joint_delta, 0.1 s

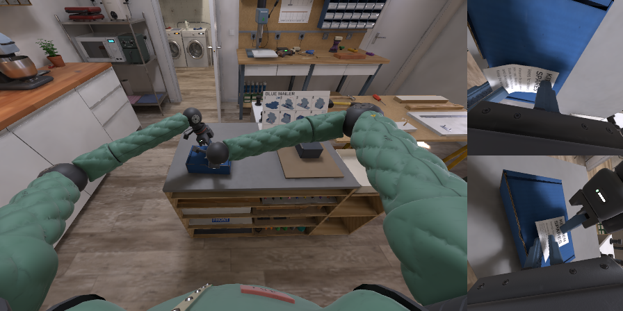R joints 83 25 -106 118 -149 72 17, 698 90 863, 64 21 -74, 77 -6 64, 14. L joints 59 39 -66 99 81 -80 -41, 780 95 848, -3 -37 -93, 100 -9 0, 0. Torso joints 668. Base. Camera 145 0 1429, 70 -2 -71, -3 -100 0

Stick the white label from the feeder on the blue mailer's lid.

R500501501508499507503500 L498499499498499502499501 B500500500
